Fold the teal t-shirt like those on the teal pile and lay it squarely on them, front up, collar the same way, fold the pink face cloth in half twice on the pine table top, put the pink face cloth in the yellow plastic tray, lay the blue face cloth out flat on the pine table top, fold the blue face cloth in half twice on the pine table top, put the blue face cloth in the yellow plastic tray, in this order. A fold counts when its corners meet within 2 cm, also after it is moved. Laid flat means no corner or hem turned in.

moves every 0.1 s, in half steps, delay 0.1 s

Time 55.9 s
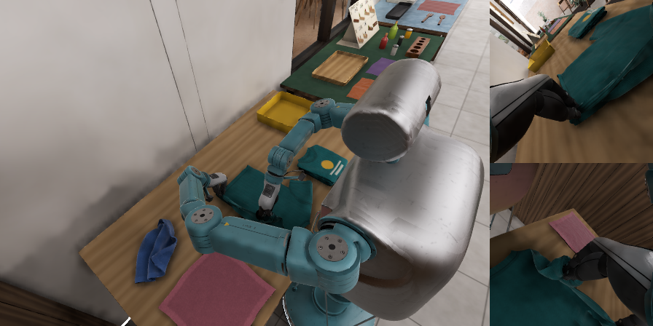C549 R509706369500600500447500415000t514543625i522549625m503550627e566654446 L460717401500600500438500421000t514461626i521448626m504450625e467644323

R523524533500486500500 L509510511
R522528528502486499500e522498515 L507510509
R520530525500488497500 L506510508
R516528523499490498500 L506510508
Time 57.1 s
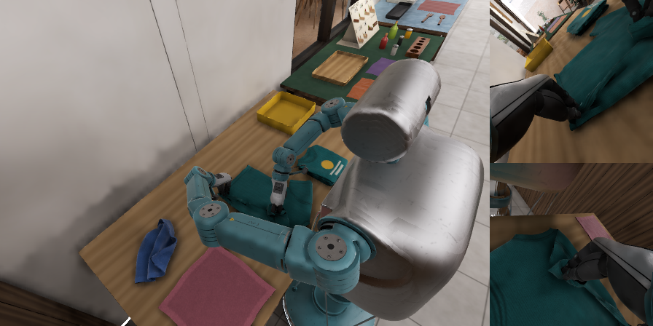C549 R519722382500600499465499406000t514543625i522549625m503550627e578659451 L463723406500600500438500421000t514461626i521448626m504450625e470648328

hold
R500500500
R500498500
R502494496498498501500 L499498498
R503492495498494501500 L498494497
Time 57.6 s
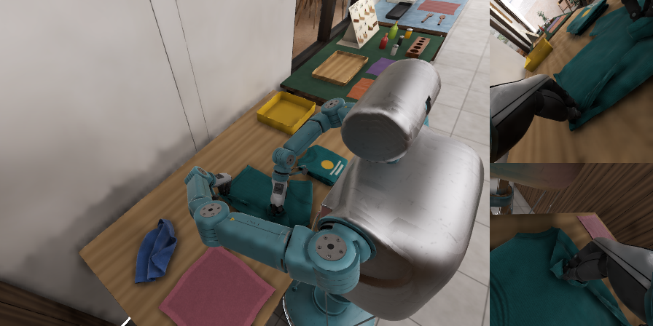C549 R519723383501600500466500406000t514543625i522549625m503550627e578659451 L463723406500600500438500421000t514461626i521448626m504450625e470648329

R505490493500494500500 L498494497
R504488492500494500500 L499494498
R505488491500494500500 L499494498
R504490492500494500500 L499494498
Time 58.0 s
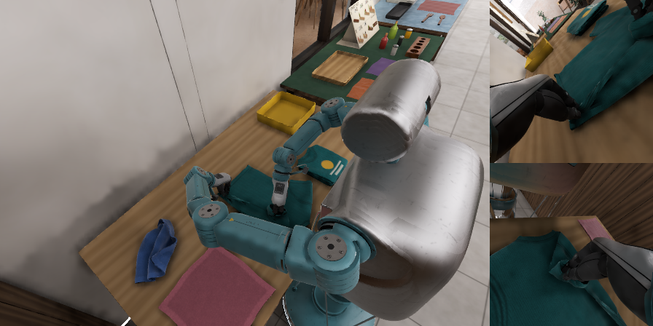C549 R520721381500600500469500405000t514543625i522549625m503550627e577658451 L463722405500600500438500421000t514461626i521448626m504450625e470647328

R503494495 L499496498
R502498499500498500500
hold
hold
